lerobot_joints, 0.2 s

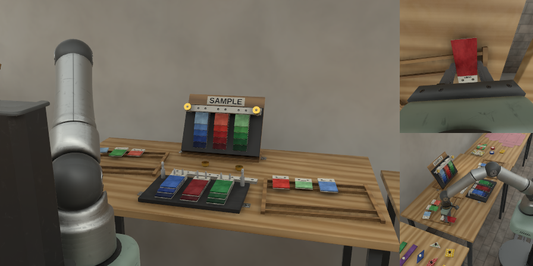R joints -28 50 4 75 -4 54 27, 581 325 23, 0 0 -100, -11 99 0, 51. Torso joints 512. Base. Camera -618 -448 533, 92 26 -28, 27 -96 -1
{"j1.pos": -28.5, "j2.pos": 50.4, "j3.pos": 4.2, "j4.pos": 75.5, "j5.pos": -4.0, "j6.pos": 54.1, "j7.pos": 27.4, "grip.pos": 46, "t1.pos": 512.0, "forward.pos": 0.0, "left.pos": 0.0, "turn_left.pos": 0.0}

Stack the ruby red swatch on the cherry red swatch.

{"j1.pos": -28.5, "j2.pos": 49.4, "j3.pos": 4.3, "j4.pos": 75.4, "j5.pos": -4.0, "j6.pos": 55.2, "j7.pos": 27.3, "grip.pos": 42, "t1.pos": 512.1, "forward.pos": 0.0, "left.pos": 0.2, "turn_left.pos": 0.0}
